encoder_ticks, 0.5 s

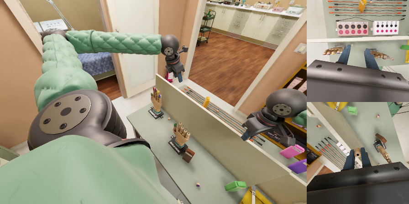R joints 91 29 -97 123 -94 84 25, 576 29 1197, 0 -1 -100, -93 37 0, 18. L joints 97 90 -97 134 78 -70 31, 577 451 1260, 37 -9 -93, -25 -97 0, 40. Torso joints 913. Base. Head 53 46. Camera 111 69 1673, 41 55 -72, 80 -60 0
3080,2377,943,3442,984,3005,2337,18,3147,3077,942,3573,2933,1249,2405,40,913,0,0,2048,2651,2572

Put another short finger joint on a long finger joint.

3068,2218,952,3399,981,3007,2348,0,3022,3044,852,3565,2679,1369,2651,40,917,0,0,2048,2650,2571
